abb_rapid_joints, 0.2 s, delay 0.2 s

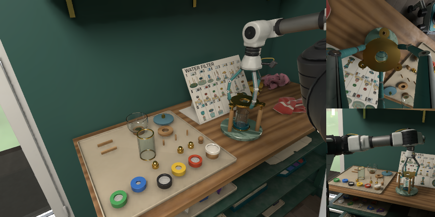R joints 73 130 -88 90 -78 77 90, 104 -728 162, 0 0 -100, 65 76 0, 113, tips 0 -58 199, 54 33 199, -56 35 200. Torso joints 389. Base. Camera 197 157 575, 28 -84 -47, -95 -29 -6
MoveAbsJ [72.8,129.6,-88.4,89.9,-78.2,77.1,89.7], vmax, fine, tool0;
g_MoveTo 112.8;
Set_thumb [0.0,-58.2,198.9];
Set_index [54.4,33.3,199.4];
Set_middle [-56.4,34.7,199.6];
Set_torso [389.0];
Set_base [0.0,0.0,0.0];

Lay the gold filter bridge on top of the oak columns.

MoveAbsJ [73.0,129.2,-89.8,89.8,-78.4,75.8,89.8], vmax, fine, tool0;
g_MoveTo 98.1;
Set_thumb [0.0,-35.3,197.9];
Set_index [17.4,17.3,195.4];
Set_middle [-20.5,16.1,196.6];
Set_base [0.0,0.1,0.0];
